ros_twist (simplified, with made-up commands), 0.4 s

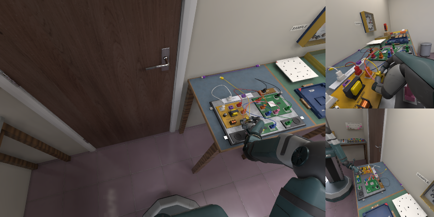R 465 518 19, 0 81 -58, 99 6 8, 3, tips 19 34 106, 18 60 107, 6 44 69. Base. Head 77 58. Camera -45 240 742, 12 51 -85, 98 -22 0

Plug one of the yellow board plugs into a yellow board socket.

twist: {linear: {x: 0.000, y: 0.002, z: 0.041}, angular: {x: 0.00, y: 0.00, z: 0.00}}
gripper: {position: 0.009}
thumb: {thumb_x: 0.000, thumb_y: -0.004, thumb_z: 0.001}
index: {index_x: 0.000, index_y: 0.003, index_z: 0.000}
middle: {middle_x: 0.000, middle_y: -0.001, middle_z: 0.004}
cmd_vel: {linear: {x: 0.000, y: 0.000}, angular: {z: 0.000}}
head: {pan: 0.00, tilt: 0.00}
